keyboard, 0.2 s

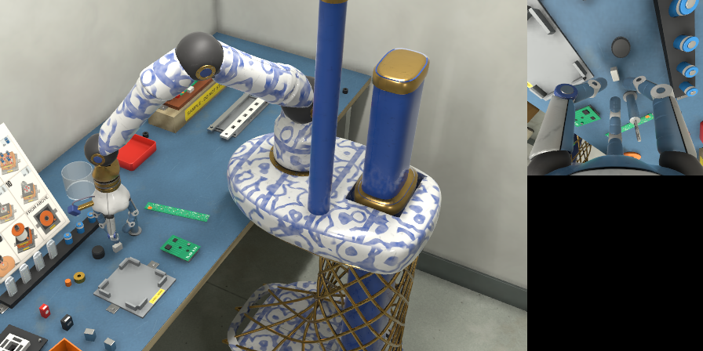R -353 1214 1234, 0 100 0, -5 0 100, 28, tips 0 -22 147, 19 11 146, -19 11 146. Base. Camera 1275, 0 64 77, 100 0 0

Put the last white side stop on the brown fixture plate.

> f8 x1
